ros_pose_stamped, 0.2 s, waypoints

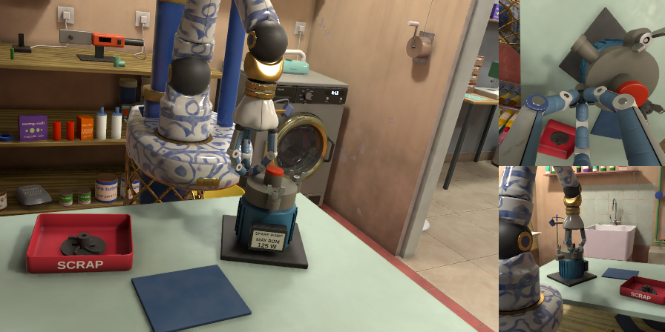R 442 53 150, 1 -1 -100, 100 -9 1, 10, tips 0 -13 145, 12 4 146, -12 7 145. Base. Camera 1257 -263 486, -87 34 -35, 31 94 14
pose: {position: {x: 0.4423, y: 0.0529, z: 0.1497}, orientation: {x: 0.738, y: 0.675, z: -0.001, w: 0.005}}
gripper: {position: 0.0104}
thumb: {thumb_x: 0.0000, thumb_y: -0.0126, thumb_z: 0.1452}
index: {index_x: 0.0121, index_y: 0.0042, index_z: 0.1455}
middle: {middle_x: -0.0121, middle_y: 0.0073, middle_z: 0.1451}
base: {forward: 0.0000, left: 0.0000, turn_left: 0.000}

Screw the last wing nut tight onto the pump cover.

pose: {position: {x: 0.4437, y: 0.0527, z: 0.1505}, orientation: {x: 0.864, y: 0.503, z: -0.002, w: 0.005}}
gripper: {position: 0.0000}
thumb: {thumb_x: 0.0000, thumb_y: -0.0070, thumb_z: 0.1424}
index: {index_x: 0.0001, index_y: 0.0022, index_z: 0.1395}
middle: {middle_x: -0.0031, middle_y: 0.0013, middle_z: 0.1391}
base: {forward: -0.0001, left: -0.0001, turn_left: 0.000}
